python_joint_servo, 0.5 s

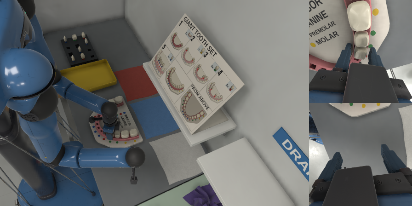R joints 27 -11 117 21 -114 -106, 340 -264 139, 2 36 -93, 100 -5 0, 94. L joints -50 1 92 0 -93 17, 318 -63 53, 1 0 -100, -53 -85 0, 42. Torso joints 772. Base. Camera 163 -695 1252, 30 50 -81, 92 -38 10
right.servo_j([0.464, -0.183, 2.041, 0.368, -1.984, -1.853])
right.gripper.move(0.094)
left.servo_j([-0.868, 0.026, 1.603, -0.006, -1.627, 0.305])
left.gripper.move(0.042)
torso.move(0.772)
base.move(0.000, 0.000, 0.000)

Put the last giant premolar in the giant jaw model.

right.servo_j([0.462, -0.184, 2.042, 0.367, -1.983, -1.852])
left.servo_j([-0.814, -0.008, 1.786, -0.005, -1.777, 0.314])
